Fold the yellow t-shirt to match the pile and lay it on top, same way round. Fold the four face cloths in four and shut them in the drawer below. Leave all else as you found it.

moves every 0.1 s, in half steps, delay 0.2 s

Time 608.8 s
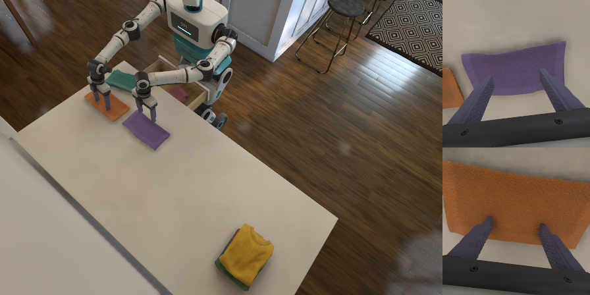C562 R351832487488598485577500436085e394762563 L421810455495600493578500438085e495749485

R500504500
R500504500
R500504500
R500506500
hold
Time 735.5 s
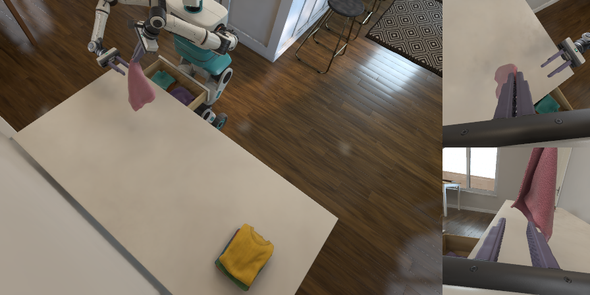C562 R390792517579500438438500421040e357752619 L415735482451587502460475588003e512714494

hold
hold
hold
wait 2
R518498490500508500492
R536496482500514500500
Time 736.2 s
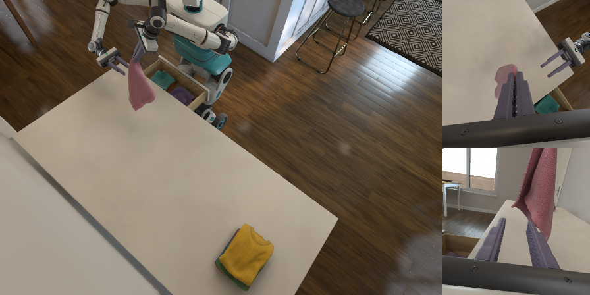C562 R390793517578500437437500422040e357752619 L415735481451587502460475588003e512714494

R544494482500516500500
R544496482500516500500
R544496482500516500500
R544496482500516500500
R544496482500516500500
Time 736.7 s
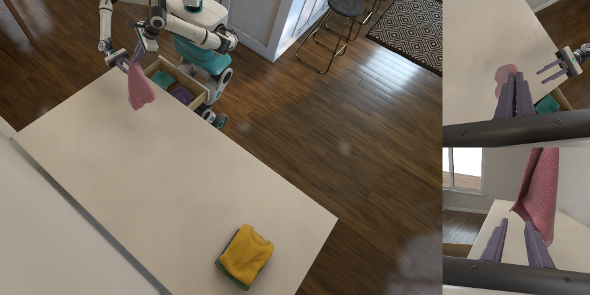C562 R401791512569500427427500431032e356751625 L415735481451587502460475588003e512714494

R541496482500516500500
R538498481500516500500
R537498480500516500500
R533498480
R525498480
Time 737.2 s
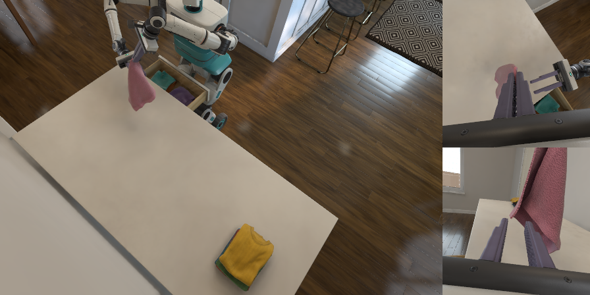C562 R413791506556500417417500444032e356757627 L415735482451587502460475588003e512714494

R520500477500500500500
R518500476
R516500474
R516500477
R510500486
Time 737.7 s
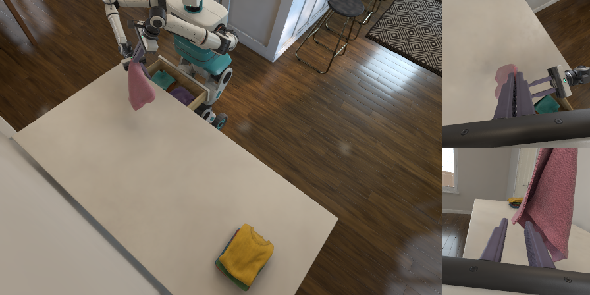C562 R418790501556500417417500444032e356761621 L415735482451587502460475588003e512714494

hold
L500500500
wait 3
R504500495
R508500487
R512500485
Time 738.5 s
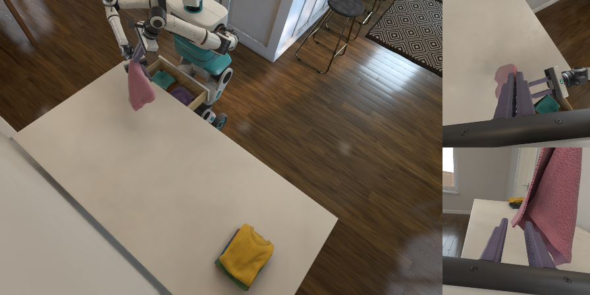C562 R420790498556500417417500444032e356762619 L415735481451587502460475588003e512714494

R512500485
R510500486
R510500486
R512500485
R512500485
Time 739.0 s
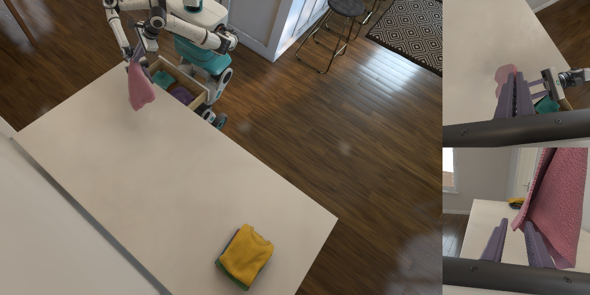C562 R423790494556500417417500444032e357764615 L415735481451587502460475588003e512714494

R510500486
R508500487
R507502493
R503500498
hold
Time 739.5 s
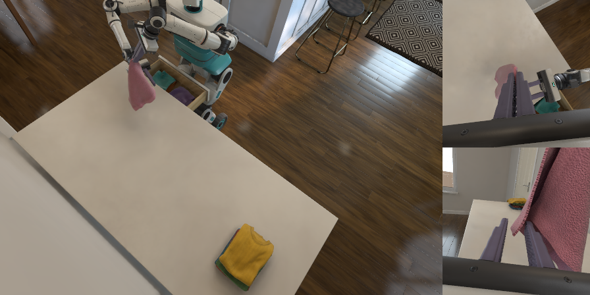C562 R425791491556500417417500444032e358766611 L415735481451587502460475588003e512714494

R500500500500500500468
hold
R500500500
hold
hold
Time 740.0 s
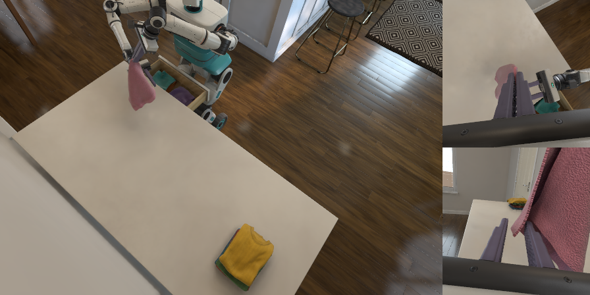C562 R426791491556500417417500444003e358766611 L415735481451587502460475588003e512714494

hold
hold
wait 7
R491496508504502507500 L506504501507490500500
R481492515509506513500 L510510500516482499500
R478490517510508515500 L513512501518480498500
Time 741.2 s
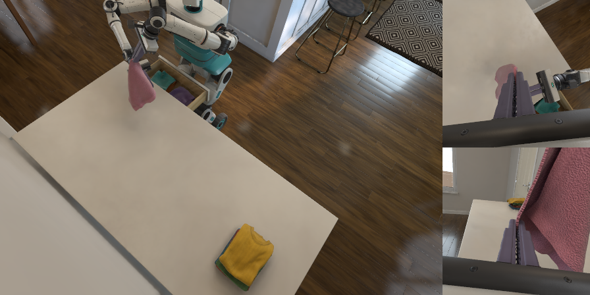C562 R424790492554504416416498445003e358764612 L416735481451587503455472585003e512714493

R478490517510506515500 L512512499518478498500
R478490517508506516500 L512512499518478498500
R480490516508506516500 L513512501518478498500
R478490517508508516500 L511512502519478499500
R478490517508508516500 L513510501519478499500
